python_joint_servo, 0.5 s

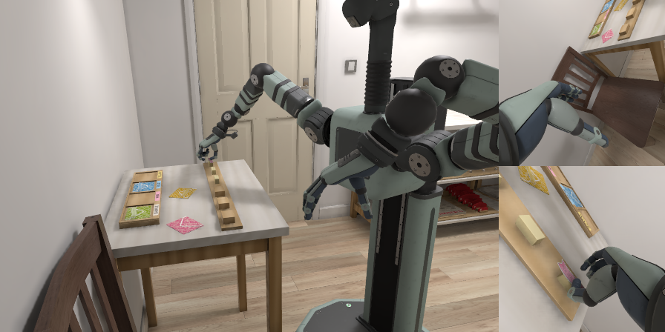R joints 151 45 -71 87 -54 -13 -40, 339 -635 30, 7 -1 -100, 99 -12 8, 11, tips 14 23 90, 14 57 91, 5 36 62, -9 34 56. L joints 164 66 44 108 65 -32 -81, 436 304 203, -1 0 -100, -77 64 1, 81, tips 13 10 103, 18 -89 104, 3 -89 105, -11 -90 102. Torso joints 590. Base. Camera 821 741 476, -42 -85 -31, -89 45 -3
right.servo_j([2.642, 0.794, -1.242, 1.513, -0.941, -0.220, -0.703])
right.gripper.move(0.011)
right.move_thumb(0.014, 0.023, 0.090)
right.move_index(0.014, 0.057, 0.091)
right.move_middle(0.005, 0.036, 0.062)
right.move_ring(-0.009, 0.034, 0.056)
left.servo_j([2.870, 1.149, 0.764, 1.890, 1.134, -0.560, -1.406])
left.gripper.move(0.081)
left.move_thumb(0.013, 0.010, 0.103)
left.move_index(0.018, -0.089, 0.104)
left.move_middle(0.003, -0.089, 0.105)
left.move_ring(-0.011, -0.090, 0.102)
torso.move(0.590)
base.move(0.000, 0.000, 0.000)

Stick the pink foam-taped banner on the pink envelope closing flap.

right.servo_j([2.659, 0.782, -1.267, 1.527, -0.954, -0.227, -0.705])
right.gripper.move(0.012)
right.move_thumb(0.014, 0.022, 0.091)
right.move_index(0.014, 0.056, 0.091)
right.move_middle(0.005, 0.037, 0.063)
